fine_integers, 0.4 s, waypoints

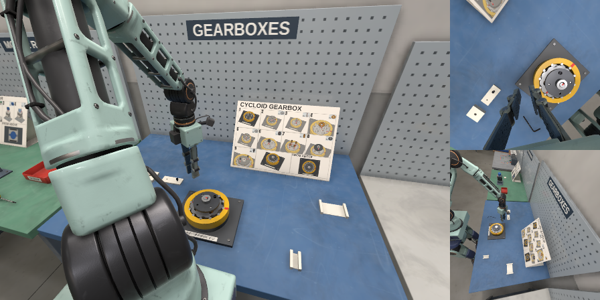R 438 138 137, 0 0 -100, -55 -83 1, 24. Base. Camera -72 -148 584, 80 25 -54, 28 -96 -3
43799,13757,13705,30030,-9044,-9,2388,0,0,0

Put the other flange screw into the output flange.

48169,22970,12854,30959,-5208,-17,2388,-5,-5,-1
